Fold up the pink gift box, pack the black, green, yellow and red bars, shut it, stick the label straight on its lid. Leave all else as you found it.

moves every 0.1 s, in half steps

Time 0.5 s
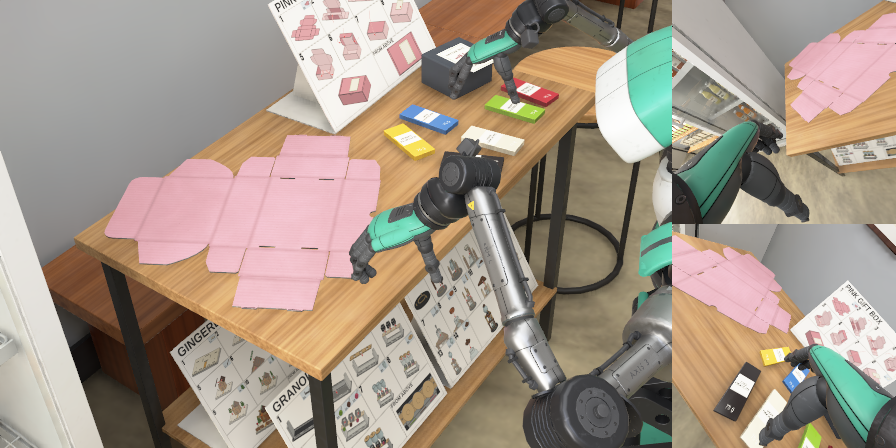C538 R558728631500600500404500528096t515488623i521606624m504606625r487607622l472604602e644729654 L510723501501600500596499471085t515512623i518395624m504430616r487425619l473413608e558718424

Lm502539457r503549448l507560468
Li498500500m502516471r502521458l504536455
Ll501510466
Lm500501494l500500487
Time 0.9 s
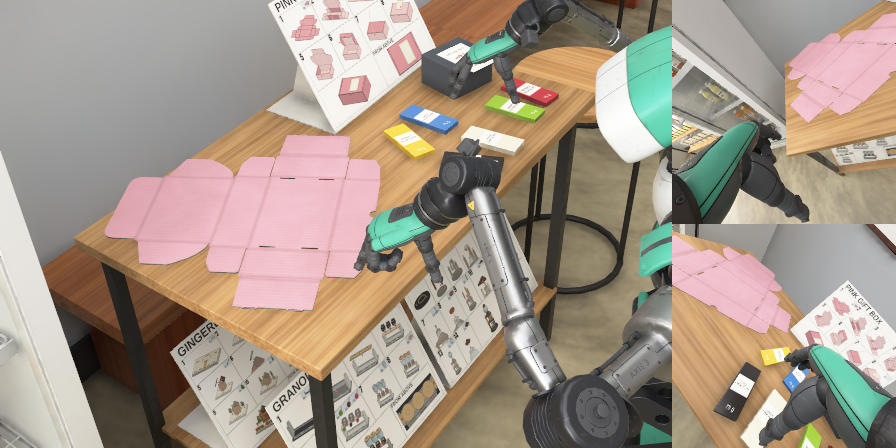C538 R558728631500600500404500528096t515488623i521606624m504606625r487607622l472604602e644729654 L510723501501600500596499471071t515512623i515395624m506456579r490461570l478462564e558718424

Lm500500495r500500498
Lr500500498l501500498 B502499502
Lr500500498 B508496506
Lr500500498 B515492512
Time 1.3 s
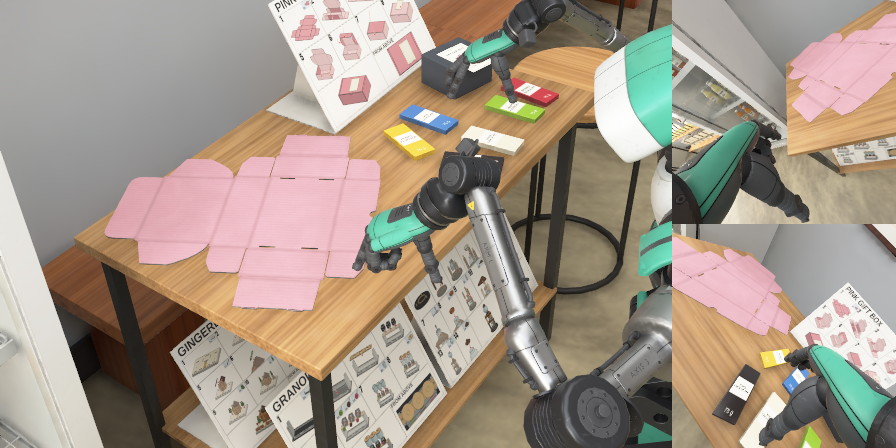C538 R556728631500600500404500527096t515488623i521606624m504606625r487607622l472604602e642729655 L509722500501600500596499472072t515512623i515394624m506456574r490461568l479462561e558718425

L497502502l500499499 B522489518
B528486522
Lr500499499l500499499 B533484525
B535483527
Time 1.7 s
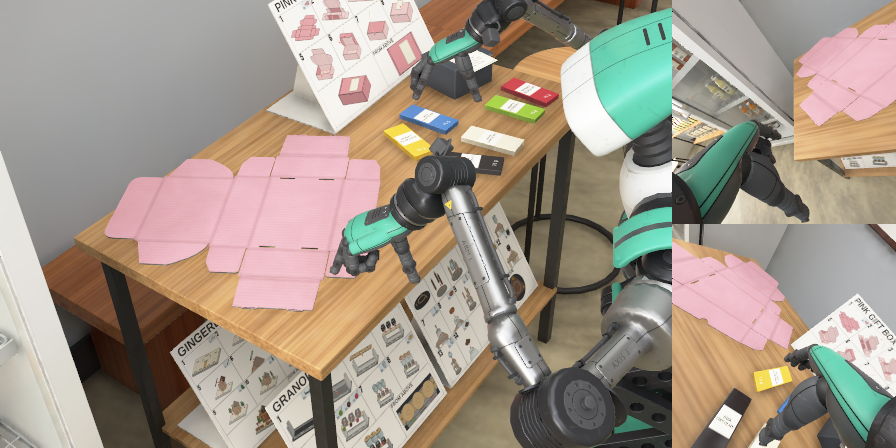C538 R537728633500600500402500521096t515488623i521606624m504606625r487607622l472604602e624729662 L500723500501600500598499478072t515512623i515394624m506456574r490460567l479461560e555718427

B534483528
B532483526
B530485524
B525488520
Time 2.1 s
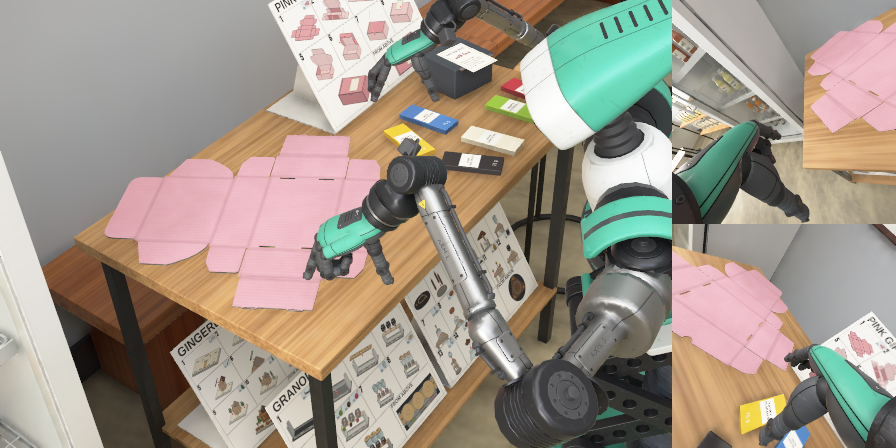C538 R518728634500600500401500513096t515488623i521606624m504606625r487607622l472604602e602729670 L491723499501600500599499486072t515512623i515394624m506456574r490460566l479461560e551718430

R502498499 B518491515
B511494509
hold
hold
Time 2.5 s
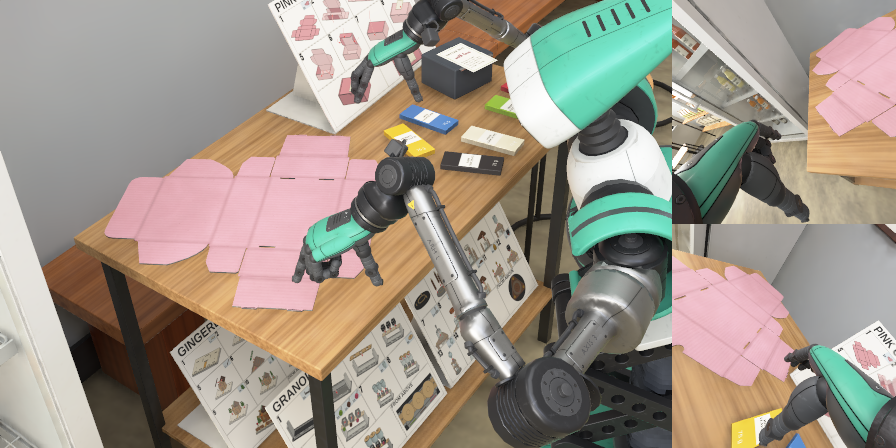C538 R512728634501600500401501511096t515488623i521606624m504606625r487607622l472604602e593729673 L488723498501600500599499488072t515512623i515394624m506456574r490460566l479461560e549718431

hold
hold
hold
hold
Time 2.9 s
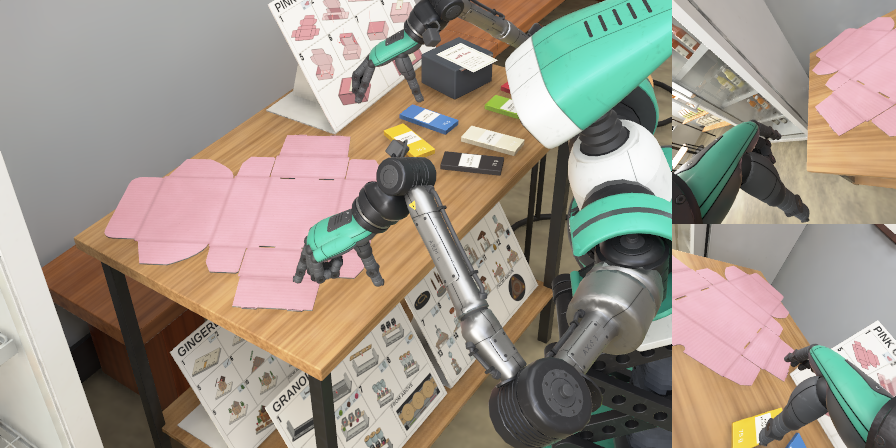C538 R512728634500600500401500511096t515488623i521606624m504606625r487607622l472604602e593729672 L488723498501600500599499488072t515512623i515394624m506456574r490460566l479461560e549718431

hold
R483504488500486500500t500501500i500499500m500499500r500499500l500499500 L505506529500504503500t500499500i500501500
R463508476500470500500t500504501i500498501r500495500l500497502 L509512559499508506500t500496501i500504501r500500499
R453512471500464500500t500518504i500490503m500493500 L510516574498510507500t500480504i500519504m500500498r500500498l500500498
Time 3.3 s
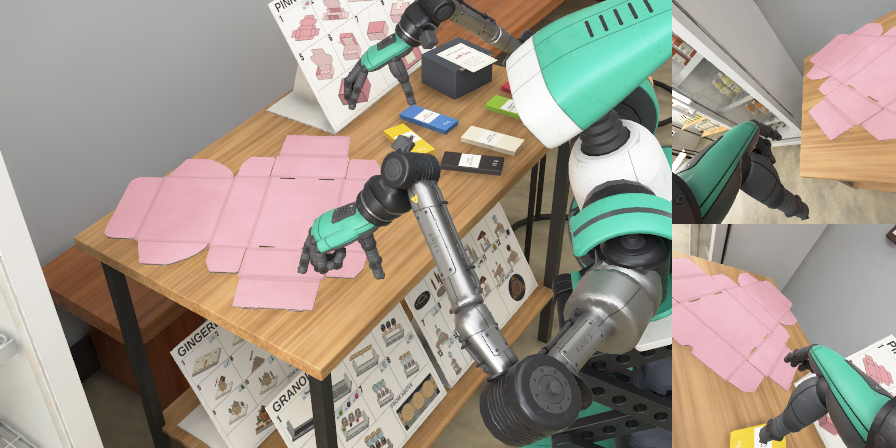C538 R507729631501600500400501497096t515491624i521604625m504605625r488603622l472603603e588731671 L489724506498600500599501484067t515509624i515398625m506456574r490460566l479461560e546718433

R455512472500464500500t500505501i500494501m500495500 L510516574498510507500t500494501i500506501m500501500r500500499l501500500
R456510471500464500500i500497500m500495500r500497500l500497501 L512514572499508506500t500498501i500503501m500501500
R456508471498464501500t500501500m500501500r500496500l500496502 L512514572499508506500t500496500i500504500m500500499r500500499l500500499
R456510471500464503500t500499499i500507498m500498500r500498500l501500500 L512516572498510507500t500499499i500500499m500499500r500500501l500501500e464500539
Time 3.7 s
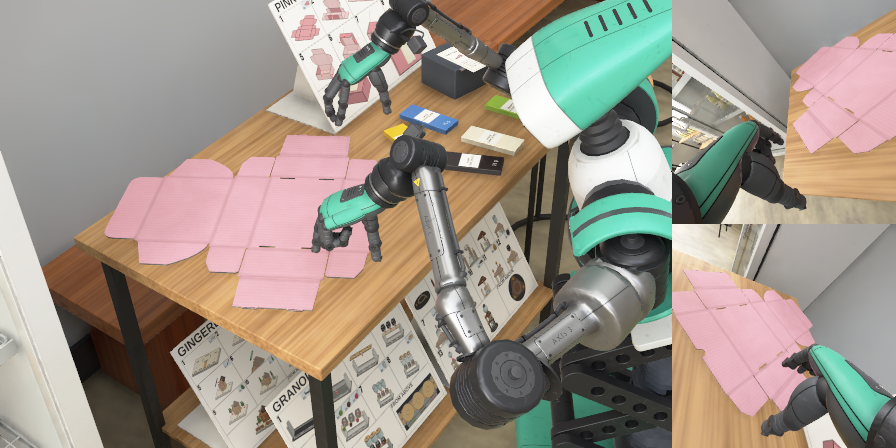C538 R498732625501600500405501470085t515498625i521595627m504600625r488599622l472599605e577736667 L491728521494600498597505478051t515499626i515409627m506457573r490460565l479461559e538720441

R458510473501464502500t500502499i500502498m500495500r500495500l500499501 L512516572498510507500t500501499i500500499l500500501e466498540
R458510473500464500500t500502499i500497498m500495500r500495500 L512514572499510506500t500502499i500499499l500500501e467500545
R456510471498464501500t500504500i500493499m500495500r500495500l500497502 L512514572499510506500t500498499i500503499m500500501e466502547
R456510471498464501500t500504500i500498499m500495500r500496500l500496502 L511516571499508506500i500504498
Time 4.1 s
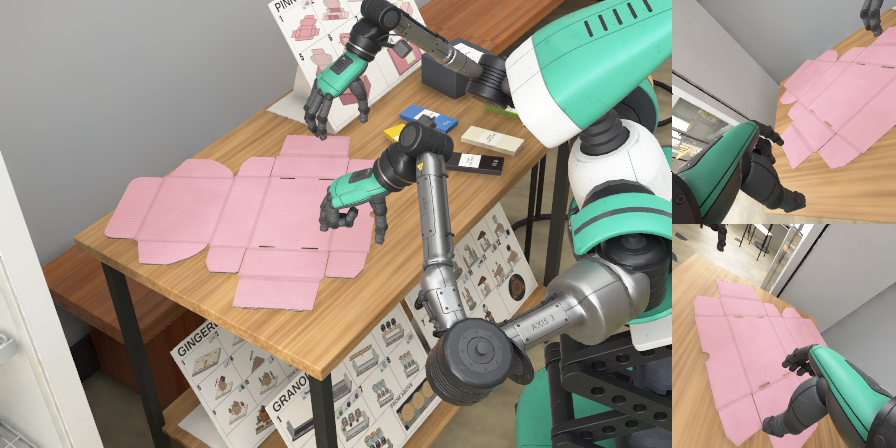C538 R488734618500600500416500446078t515501624i521592625m504594625r488593622l472597606e568738661 L494731537489599497595509471051t515499624i515409625m506456574r490460566l479461560e530719451

R456512471500464500500t500505500i500499500m500499500r500495500l500495502 L511516571501508507500t500497499i500505494
R456510471501464502500t500517500i500493501m500496500l500494502 L511514571501510507500t500496497
R458508473500464503500t500504500i500495500m500495500r500496500l500499501 L513516571498510507500t500492498i500503500
R458508473498466501500t500501500i500496500r500497500l500496501 L512516572498510507500t501484500i501513500m500500498r500500498l500500498
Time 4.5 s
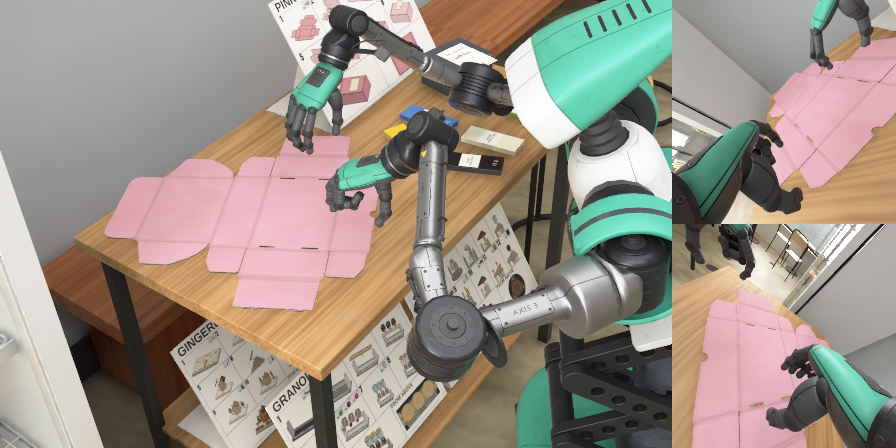C538 R479736612500600500434500425062t515510625i521587626m504589625r488588622l472592608e557738654 L496735552484599497592514464041t515492622i515415622m506456574r490460566l478461560e524720463

R458510473500466500500t500499500i500497500m500495500r500495500l500494501 L512516572499508506500t500499498i500504493m500501500r500500499l501500500e480496555
R456510471500464500500i500496500m500495500 L511516571499508506500t499502493m500500501r500500501
R456510471500464500500t500507500m500499500r500496500l500496500 L512514570499510506500t499502489i499497492m500500501r500500501l500500501
R456510471500464503500t500501500i500499500m500498500r500498500 L513514571501510507500i500502493
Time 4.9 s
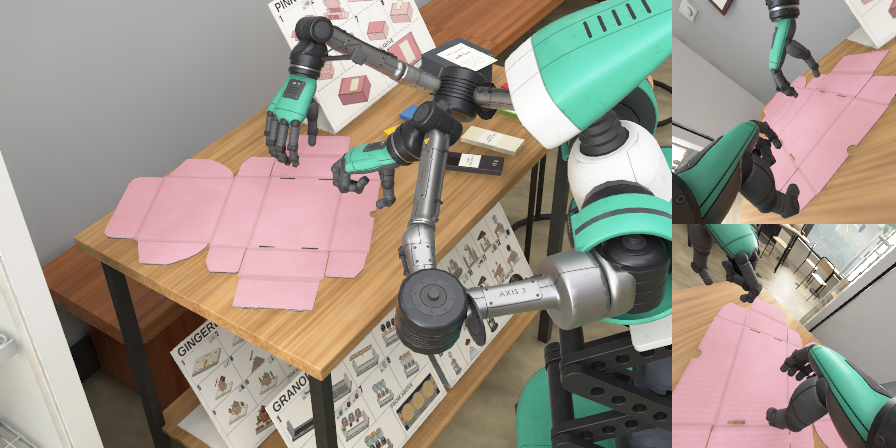C538 R469739606501600500456500410056t515513625i521583626m504585625r488583622l472584609e547734644 L498738568480598497589517458035t515489614i515420612m506456575r490460566l479461560e520720475

R458512473500464503500t500503500i500495500m500495500r500495500l500496500 L512516570499510508500t501496492i501504494
R462518474501466502500t500502500 L510520567498510507500t501495494i501504497
R467526478500470500500t500500499i500500499m500499500 L509526559499508506500e496502547
R479538486500482500500t500509499i500497500m500498500 L507552538t500497499i500501500e499516524
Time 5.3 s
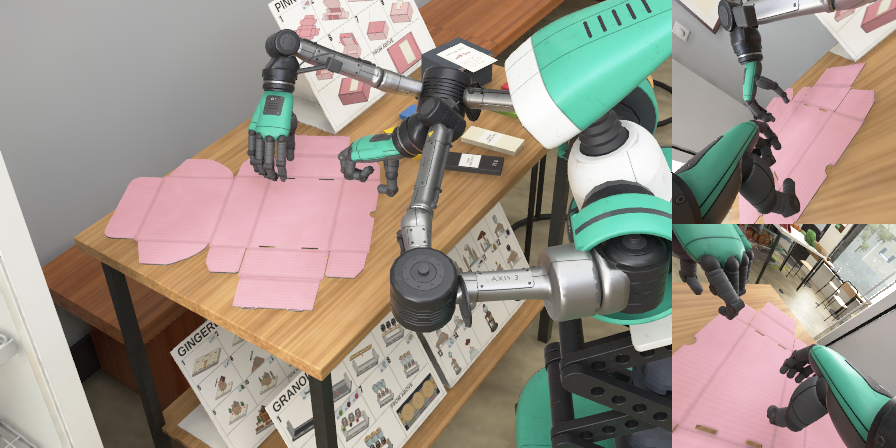C538 R461744601501600500478500402051t515514624i521580625m504581625r488579622l472581609e539728633 L500744581475597498585520452028t516484607i516424608m506456575r490460566l478461560e518720487

R489550493t500501500i500499500m500498500 L504576517501502502500t500496499i500505499m500500498r500500499l501500499e502532503
R498560497t500505500i500496500 L502584506t500498499i500501500m500500499r500499500l501500500e503540495
R500558500t500497500i501500500 L501572502m500500501e504534492
R501540502i500501500 L502544499m500500501
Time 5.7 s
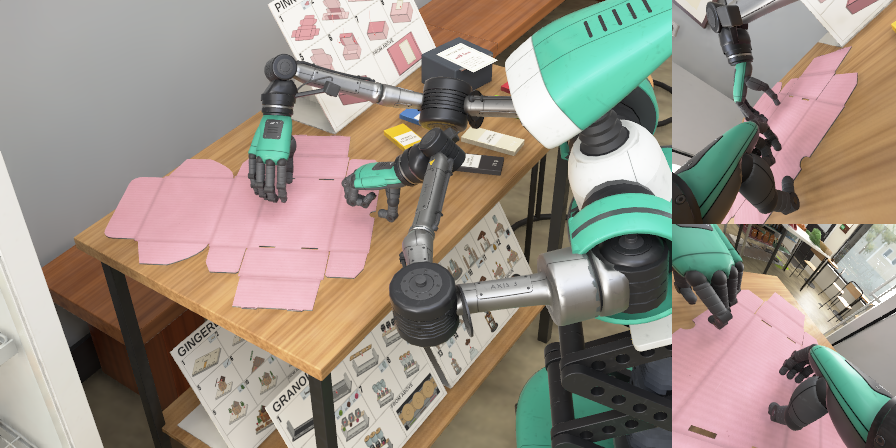C538 R461756600501600500479500402046t515517624i521577625m504579625r488579622l472581609e540733632 L500760582476597498585520452025t516481606i516426607m506457574r490459566l479461560e519727487

Ri500501500 L500514497i500499500
hold
Lr500501500
L500500500
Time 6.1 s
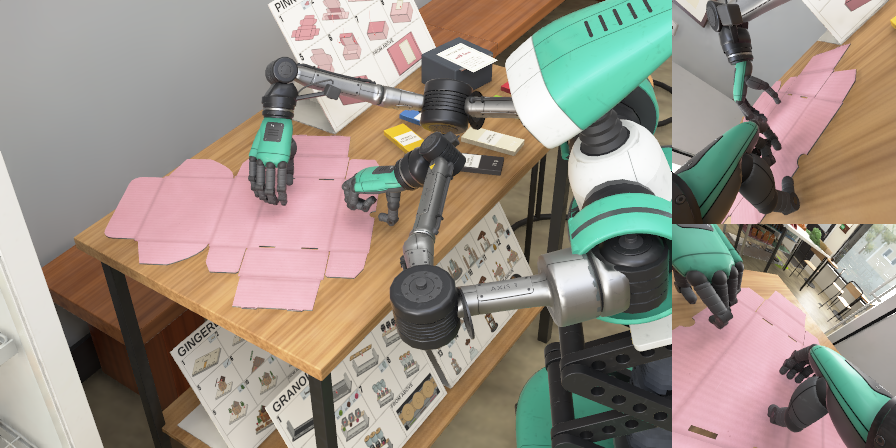C538 R461757600500600500479500402048t515516624i521578625m504579625r488579622l472581609e540734632 L500761582475597498585521452025t516481606i516425607m506456574r490460566l479461560e519728487

R500500500
R500502500
R500504500
R500508500
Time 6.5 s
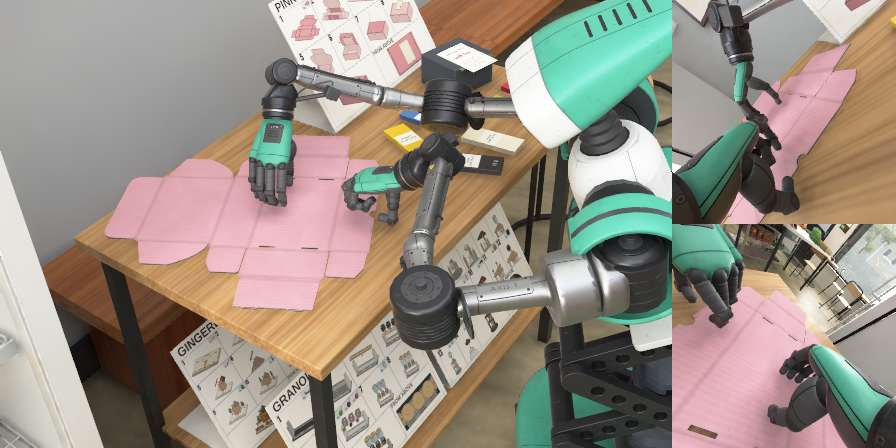C538 R460757601500600500479500402048t515516624i521578625m504579625r488579622l472581609e540734632 L500761582475597498585521452025t516481606i516425607m506456574r490460566l479461560e519728487

R500510500
R501508502
R501508502
R500508500
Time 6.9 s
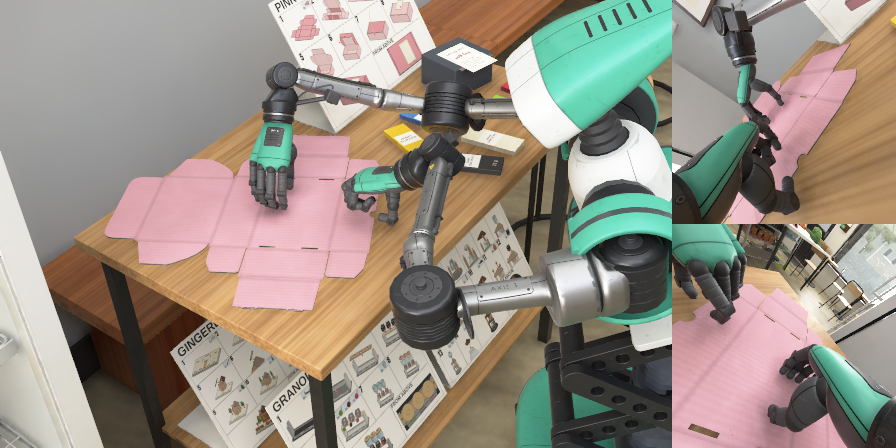C538 R460760601500600500479500402048t515516624i521578625m504579625r488579622l472581609e541735632 L500761582475597498585521452025t516481606i516425607m506456574r490460566l479461560e519728487

R500510500
R501510502
R500498500
hold
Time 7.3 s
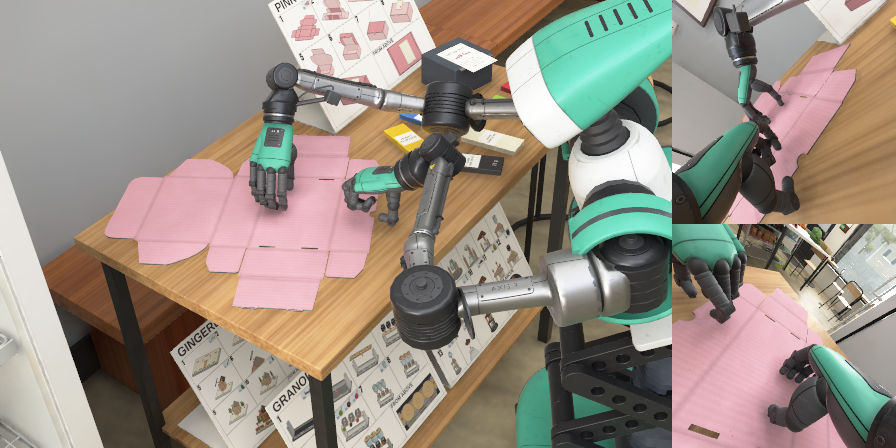C538 R460760601500600500479500402048t515516624i521578625m504578625r488579622l472581609e541735632 L500761582475597498585521452025t516481606i516425607m506456574r490460566l479461560e519728487

hold
hold
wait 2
R501502502
R501508502
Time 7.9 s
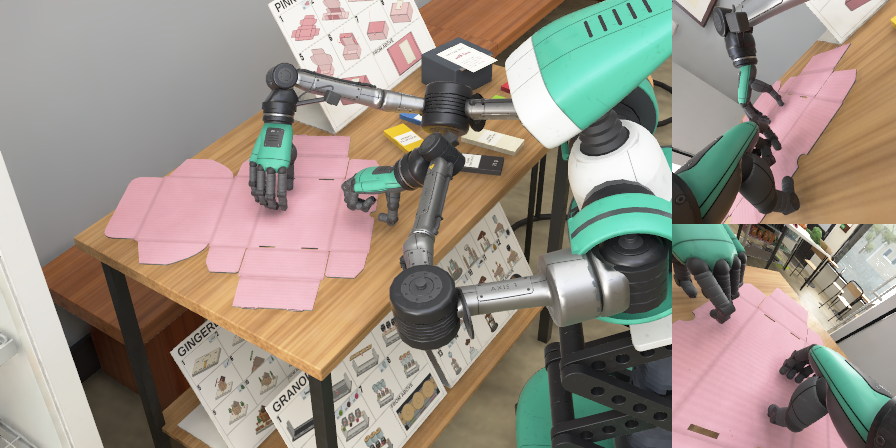C538 R460760601500600500479500402048t515516624i521578625m504579625r488579622l472581609e541735632 L500761582475597498585521452025t516481606i516425607m506456574r490460566l479461560e519728487

R500512500
R500518500500500500500
R500524500
R501530502t500500501
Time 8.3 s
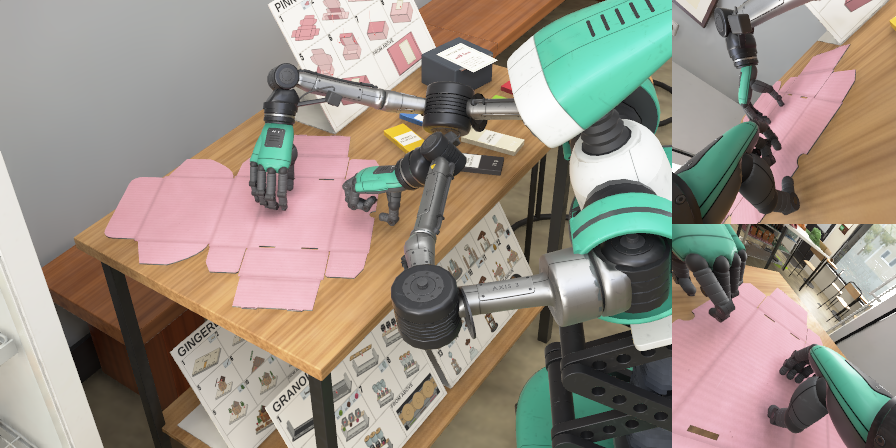C538 R460760600499600500479499402048t515515624i521577625m504578625r488579622l472581609e541736632 L500761582475597498585521452025t516481606i516425607m506456574r490460566l479461560e519728487

R501534502i500501500
R500538503
R500540503t501501501i501502501
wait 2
R498542504i501503501
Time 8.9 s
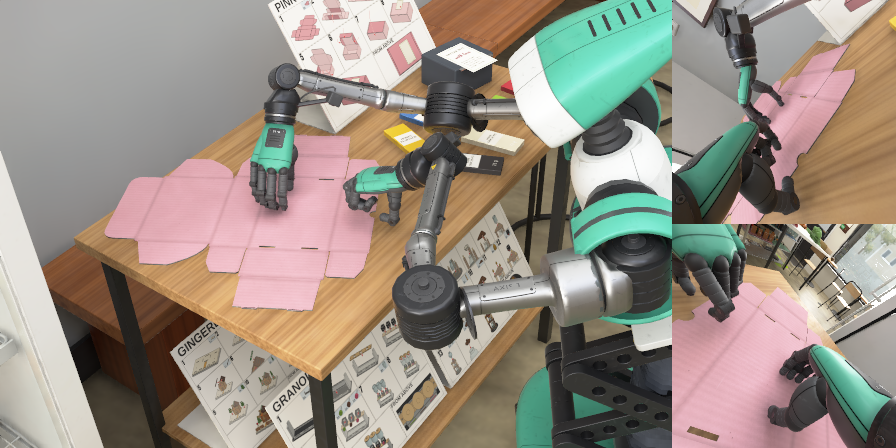C538 R460760600498600500479500402048t514515624i520577625m504578625r488579622l472581609e541736632 L501761582475597498585521452025t516481606i516425607m506456574r490460566l479461560e519728487

L494506502
Rt501502501i501504501 L494510502
L494512502
R500544503 L494512502
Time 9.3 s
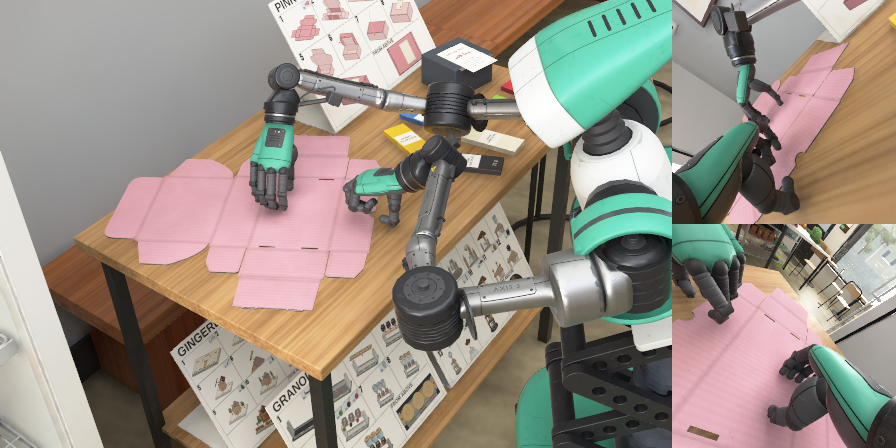C538 R460760600499600500479500402048t515515625i521577625m504578625r488579622l472581609e541736632 L500762582475597498585521452025t516481606i516425607m506456574r490460566l479461560e519729487

L494512502
Ri502505500 L493512503
Rt502502500 L493512503
L494514502
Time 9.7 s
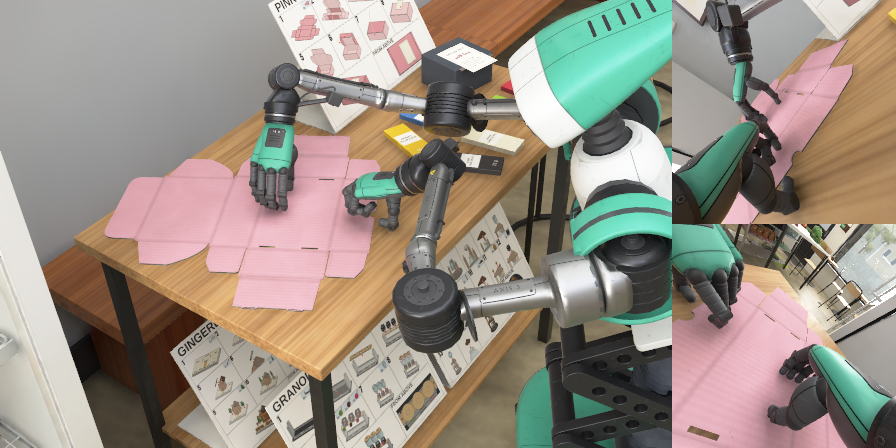C538 R460760600498600501479500402048t515515625i521578625m504578625r488579622l472581609e541736632 L500764582475597498585521452025t516481606i516425607m506456574r490460566l479461560e519730487

L496504501
Lt501501501
Ri500502501 Lt501501501
Ri500501501 Lt501501501
Ri500500501
Rt503503500
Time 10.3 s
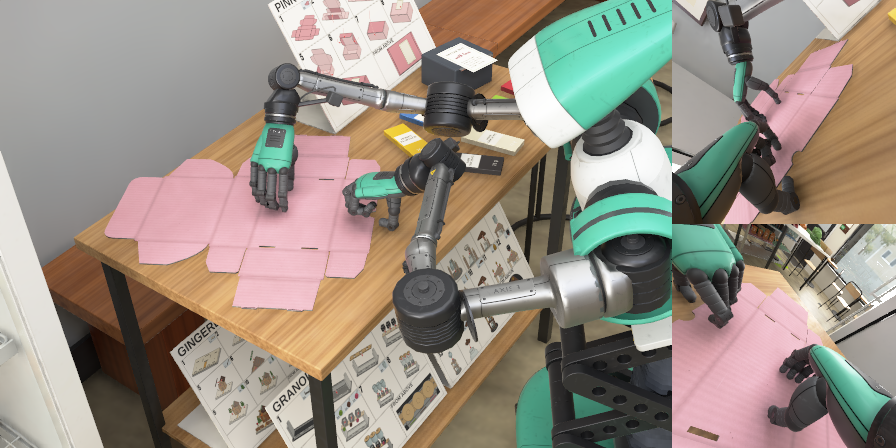C538 R461760600498600500479500402050t514515624i522581626m504578625r488579622l472581609e541736632 L500764582475597498585521452025t516481606i516425607m506456574r490460566l479461560e519730487

Ri499499500
L490506503
Rt502503500 L485504504
Rt502507500i499497500m500498500 L483506504
Rt502511500i499495500m500497500 L483506504t501501500
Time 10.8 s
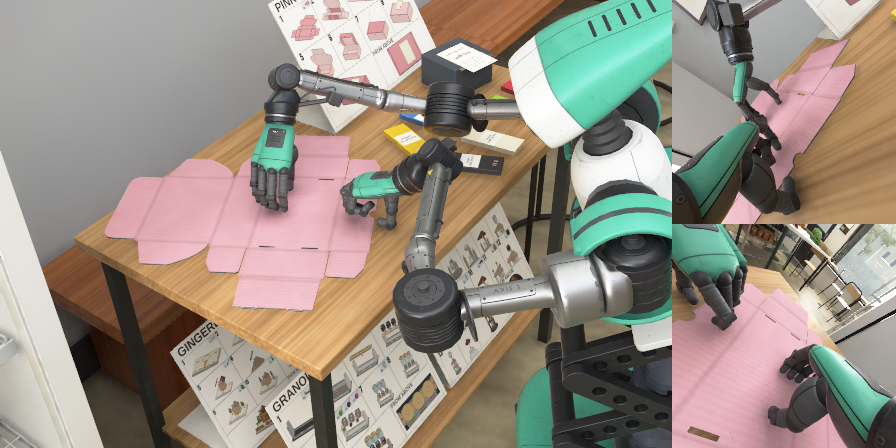C538 R461760600498600500479499402050t514514624i521580625m504578625r488579622l472581609e541736632 L499764583475597498585521452026t516482607i516425607m506456574r490460566l479461560e519730487

L483506504
Ri500494500 L483506504
Rt502509499i500494500 L483504504
Rt502506500i500496500m500501500 L496506501t500499500
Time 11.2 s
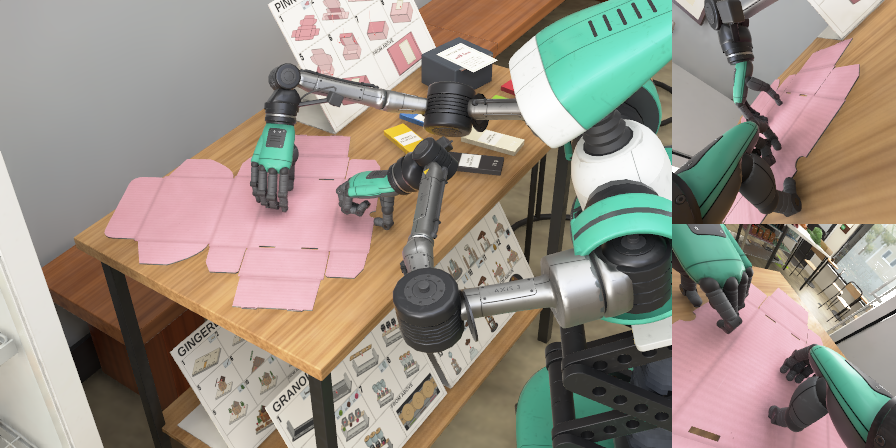C538 R461760600498600500479500402048t513515624i521581625m504575625r488579622l472581609e541736632 L497763583475597498585521452028t518484607i516425607m506456574r490460566l479461560e519730487

hold
Lt499498500
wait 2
Lt499498500
Rt502506500m500501500 L488506502
Rt502505500 L483506504499502498500t498498499
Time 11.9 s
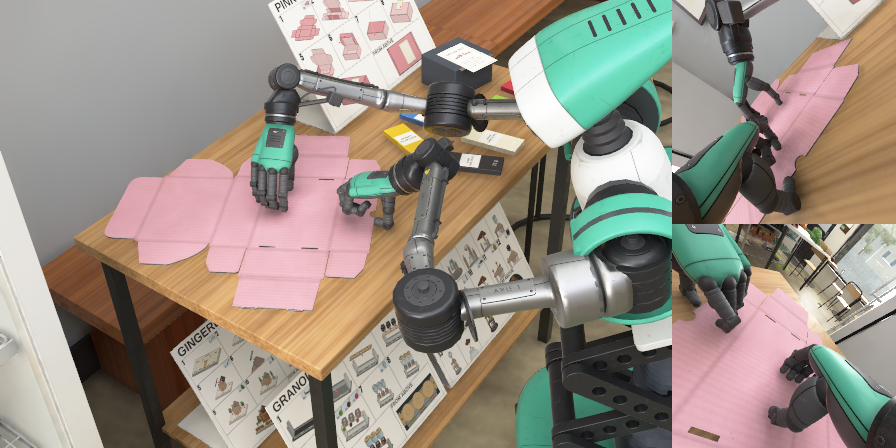C538 R461760600499600500479500402049t513514624i521581625m504576625r488579622l472581609e541736632 L498764583475597498585521452026t517482607i516425607m506456574r490460566l479461560e519730487

R497546505i500497500 L477506503
hold
Rt502506500i500496500 Lt497496499
Rt502507500 L481506502t497495498
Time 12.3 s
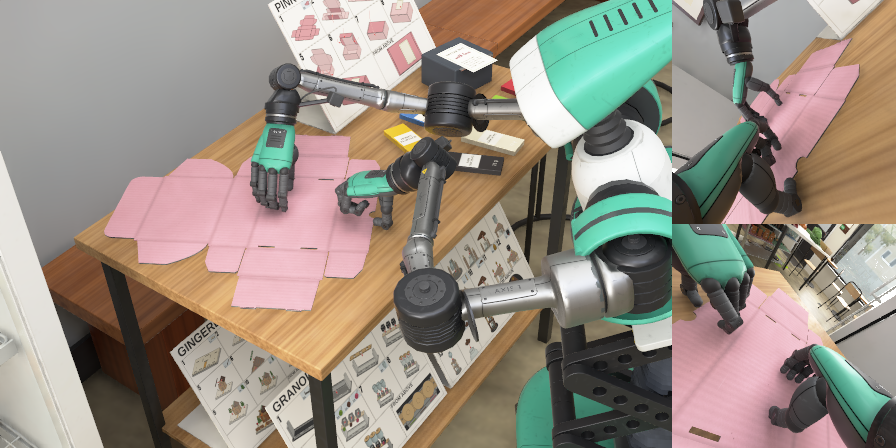C538 R461760600498600500479500402049t513515624i520581625m504577625r488579622l472581609e541736632 L497763583476597498585520451028t518484607i516425607m506456574r490460566l479461560e519730487

R497548502 L480506503
L480504503t496494498
L480500503t496493497
L480496503
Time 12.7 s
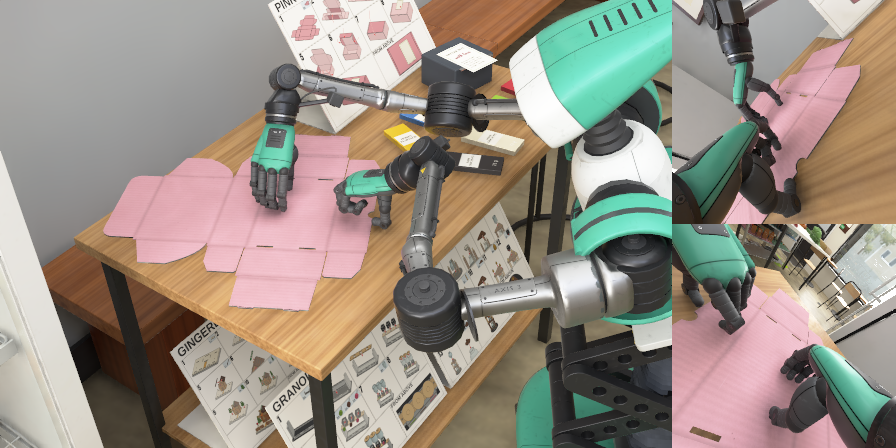C538 R461760600498600500479500402049t512514624i520580625m504577625r488579622l472581609e541736632 L496763583476597498585520451029t517484608i516425607m506456574r490460566l479461560e519730487

R498548504 L480492503t497492496
L480490503
L478488505t497491495
Rt504506500 L478486505
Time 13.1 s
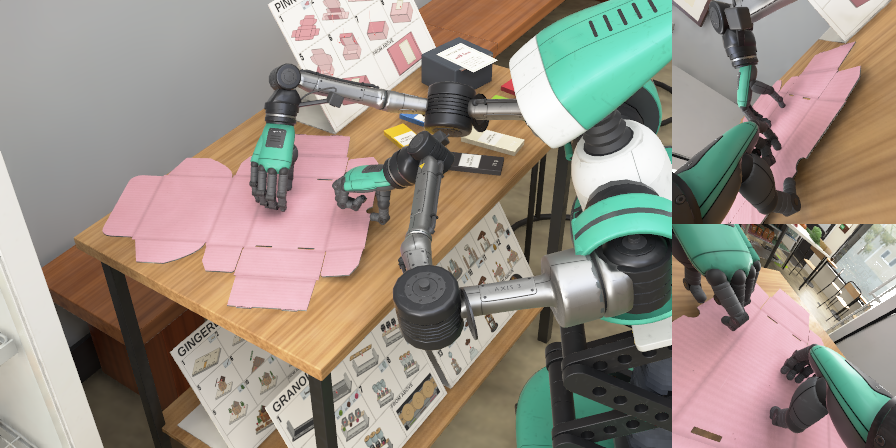C538 R461760600498600500478500402049t511515624i519580625m504577625r488579622l472581609e541736633 L496760583476597498585520451027t517483608i516425607m506456574r490460566l479461560e519729487

L477484506
L475484504t498492495
L475486504t498492494
L474488506t499493495
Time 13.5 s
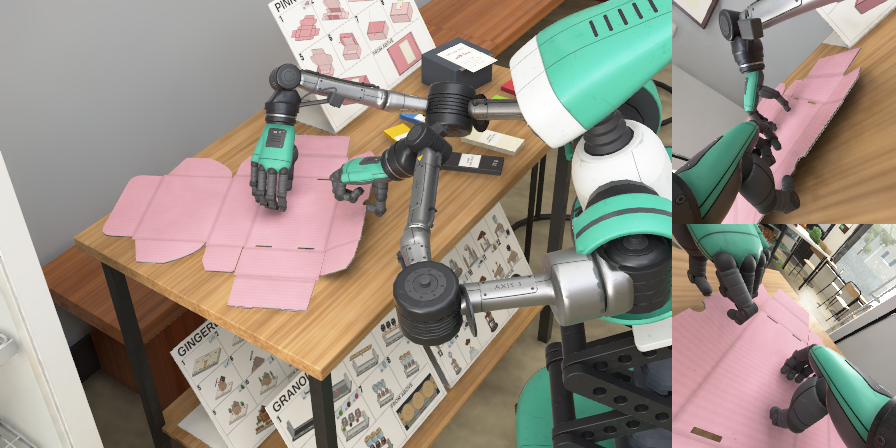C538 R461760600498600500479499402049t511515624i519580625m504577625r488579622l472581609e541736633 L494755583475597498585521451021t516477604i516425607m506456574r490460566l479461560e519727487

L475492507
Lt500504502
Lt501506504
L496504501500500500500t501506503
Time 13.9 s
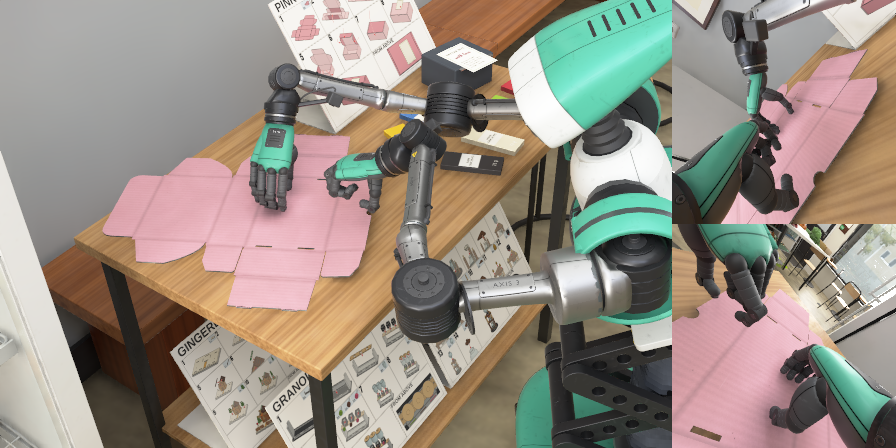C538 R460760600498600500479499402049t512515624i520580625m504577625r488579622l472581609e541736633 L492754584475597498585521451024t516479606i516425607m506456574r490460566l479461560e519727488

hold
L503504500
L525504496
L537516496500500500500
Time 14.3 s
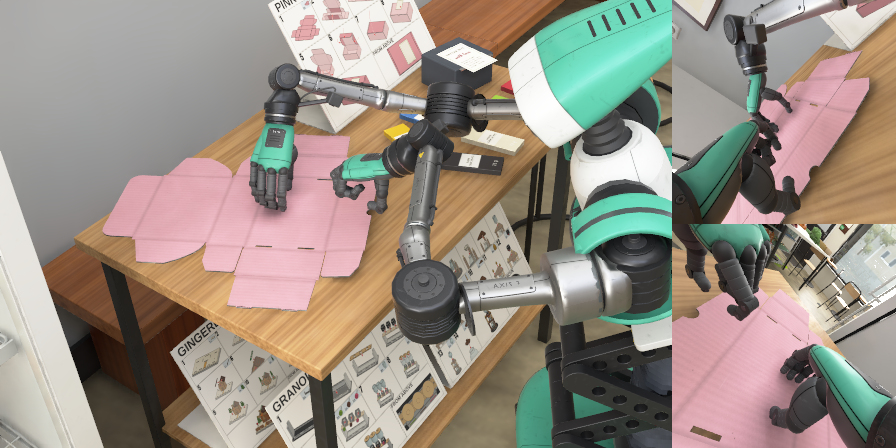C538 R460760600498600500479499402049t512515624i520580625m504577625r488579622l472581609e541736633 L496754583475597498585521451026t517482606i516425607m506456574r490460566l479461560e519727488

L529546498
L514560499e503522495
L503540500
hold
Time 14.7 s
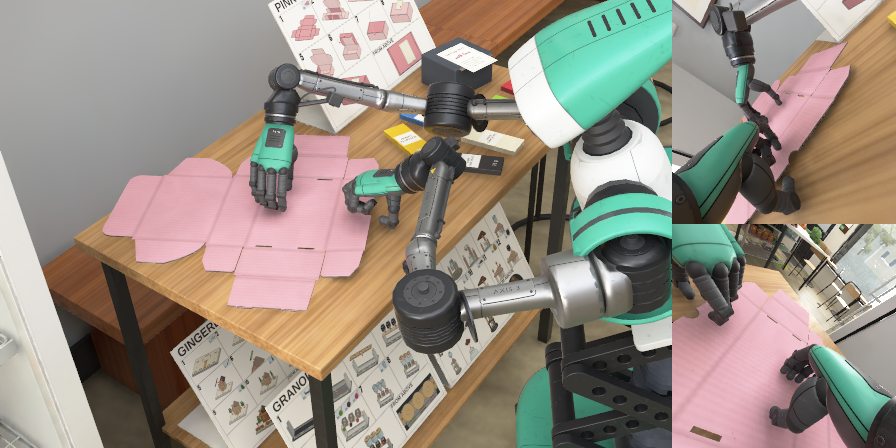C538 R460760600498600500479499402049t512515624i520580625m504577625r488579622l472581609e541736633 L500762582475597498585521451026t517482606i516425607m506456574r490460566l479461560e519731487

L496506501
hold
L494506502
L493510503
L491514502
L493514501
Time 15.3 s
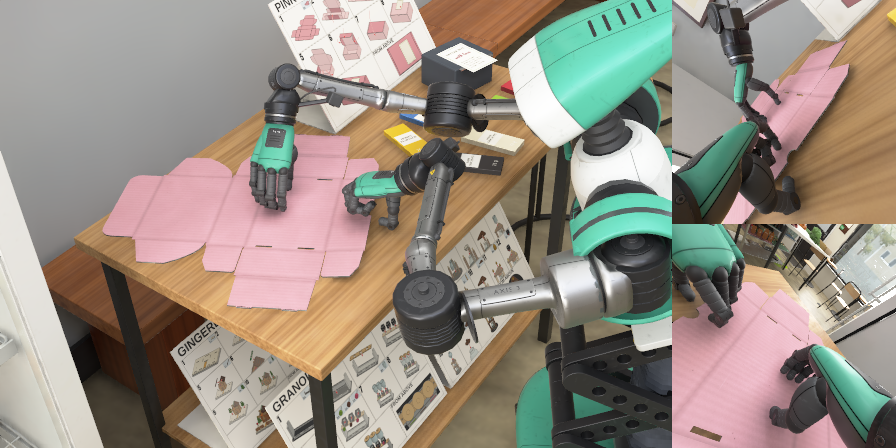C538 R460760600498600500479499402049t512515624i520580625m504577625r488579622l472581609e541736633 L500764582475597498585521451026t517482606i516425607m506456574r490460566l479461560e519731487

L493514501
L494504502
hold
Lt500500501
